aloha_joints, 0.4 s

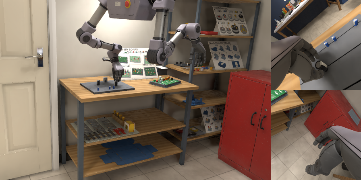R joints -15 3 140 0 -100 0, 313 -288 283, -21 -5 -98, 98 0 -21, 60, tips 15 9 125, 24 84 126, 5 84 125, -14 85 122, -36 84 110. L joints -31 25 109 59 -83 -104, 151 293 65, 0 0 -100, 27 96 0, 33, tips 15 -23 125, 23 -71 125, 5 -71 125, -11 -40 66, -27 -38 59. Torso joints 659. Base. Camera -1199 -1228 564, 69 67 -27, 71 -71 6
[-0.546, 0.441, 1.897, 1.035, -1.449, -1.822, 0.34, 0.015, -0.023, 0.125, 0.023, -0.071, 0.125, 0.005, -0.071, 0.125, -0.011, -0.040, 0.066, -0.027, -0.038, 0.059, -0.261, 0.050, 2.442, -0.006, -1.745, -0.001, 0.63, 0.015, 0.009, 0.125, 0.024, 0.084, 0.126, 0.005, 0.084, 0.125, -0.014, 0.085, 0.122, -0.036, 0.084, 0.110, 0.659, 0.000, 0.000, 0.000]

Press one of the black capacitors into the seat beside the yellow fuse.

[-0.521, 0.410, 1.830, 1.013, -1.448, -1.879, 0.34, 0.015, -0.023, 0.125, 0.022, -0.071, 0.125, 0.005, -0.071, 0.125, -0.011, -0.040, 0.066, -0.027, -0.037, 0.059, -0.260, 0.045, 2.442, -0.009, -1.745, -0.004, 0.63, 0.015, 0.009, 0.125, 0.024, 0.084, 0.126, 0.005, 0.084, 0.125, -0.015, 0.086, 0.122, -0.036, 0.084, 0.110, 0.659, 0.000, 0.000, 0.000]
